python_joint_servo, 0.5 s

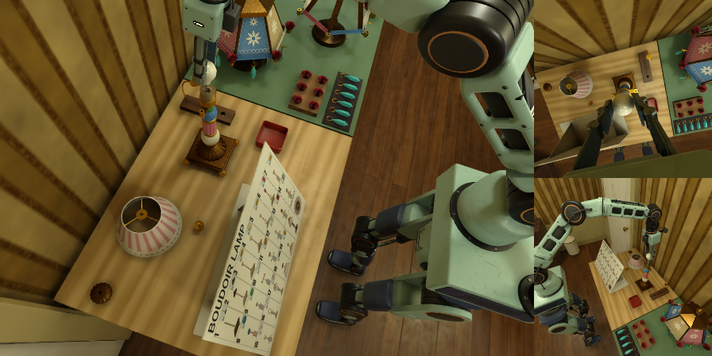R joints -2 45 -22 59 18 73 -17, 676 -93 370, 11 1 -99, 0 -100 -1, 43. Torso joints 442. Base. Camera 457 373 929, 3 -43 -90, -95 -30 11
arm.servo_j([-0.037, 0.794, -0.380, 1.026, 0.311, 1.267, -0.305])
arm.gripper.move(0.043)
torso.move(0.442)
base.move(0.000, 0.000, 0.000)

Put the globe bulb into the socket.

arm.servo_j([-0.038, 0.805, -0.374, 1.063, 0.314, 1.220, -0.311])
arm.gripper.move(0.040)
